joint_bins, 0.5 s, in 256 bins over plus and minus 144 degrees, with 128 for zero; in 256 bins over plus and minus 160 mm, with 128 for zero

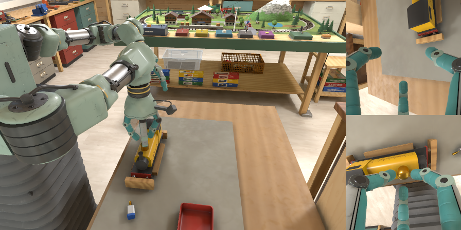R joints 92 9 -88 88 -125 112 -6, 491 26 131, 0 0 -100, -66 -76 0, 30, tips 0 -23 146, 20 11 146, -19 11 146. L joints 60 70 -51 125 -116 71 -133, 490 249 181, 49 -49 -72, -87 -36 -35, 83, tips 0 50 147, 43 -25 147, -42 -24 147. Torso joints 318. Base. Camera 660 -509 574, -13 83 -55, 99 14 -1

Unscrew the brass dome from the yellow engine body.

128 128 128 128 129 128 119 60 128 127 128 129 129 128 127 128 128 128 128 128 128 128 128 128 149 128 128 128 128 128 128 128 128 128 128 128 128 128
